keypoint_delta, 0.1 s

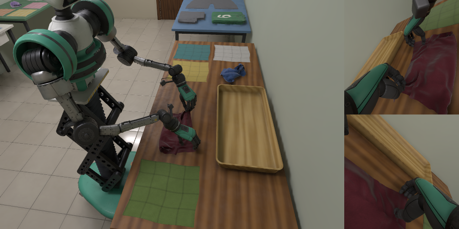R 51 877 774, 3 100 0, 100 -3 -9, 42, tips 14 19 124, 21 75 125, 0 77 125, -13 75 122, -28 77 109. L 50 833 990, 0 100 0, -64 0 77, 0, tips 14 -47 122, 21 -55 125, 4 -56 125, -13 -51 122, -28 -53 110. Base. Camera 1680, -2 66 75, 100 3 0

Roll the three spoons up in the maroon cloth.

R500506500505499500496500501t499500500i500500500m499500500r500500500l500499500 L500500500t504481490i499514494m501507497r500500500l500500500 B500500500
